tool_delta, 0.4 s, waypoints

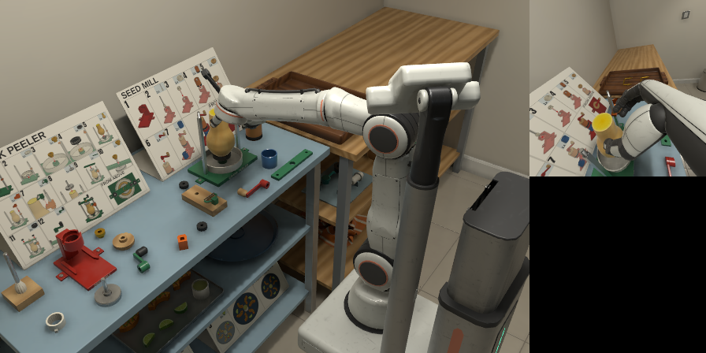R -142 789 1375, -50 71 50, 70 0 71, 66, tips 21 23 177, 33 110 178, 9 110 178, -14 57 93, -30 56 84. Base. Camera 985, -2 59 80, 100 4 0

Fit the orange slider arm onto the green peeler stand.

R488500473500499500501t500500500i500500500m500500500r500501500l500500500
